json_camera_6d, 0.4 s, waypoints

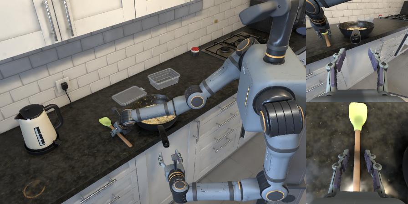R -192 160 1456, -34 38 86, 78 -40 49, 42. L 72 238 1218, -14 -44 89, 99 -12 10, 62. Camera 999, -4 -81 -59
{"right": {"position": [-0.192, 0.160, 1.456], "rotation": [-0.531, -0.832, 0.163, 0.776, -0.401, 0.487], "gripper": 0.042}, "left": {"position": [0.072, 0.238, 1.218], "rotation": [-0.067, -0.889, -0.453, 0.988, -0.123, 0.096], "gripper": 0.062}}

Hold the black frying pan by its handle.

{"right": {"position": [-0.192, 0.160, 1.457], "rotation": [-0.525, -0.835, 0.165, 0.782, -0.397, 0.481], "gripper": 0.000}, "left": {"position": [0.072, 0.239, 1.218], "rotation": [-0.067, -0.889, -0.453, 0.988, -0.123, 0.097], "gripper": 0.062}}
